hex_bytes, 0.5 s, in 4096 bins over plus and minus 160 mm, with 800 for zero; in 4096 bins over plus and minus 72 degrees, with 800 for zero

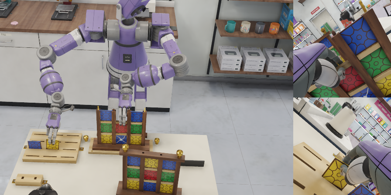R -424 1302 1414, -10 90 -43, 4 -43 -90, 0, tips 19 65 112, 21 76 126, 4 76 126, -10 38 59. L -72 1200 1470, 0 91 -41, 0 41 91, 20, tips 21 -63 113, 21 -97 125, 4 -97 125, -10 -38 59. Base. Camera 1367, 3 58 81, 100 -5 0

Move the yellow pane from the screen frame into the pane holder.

7CD7B089A7FE89C84BFFF8008008008008008008008008008008008007FC7FF805800800800CD7800800800800800800800800800800800800800800800
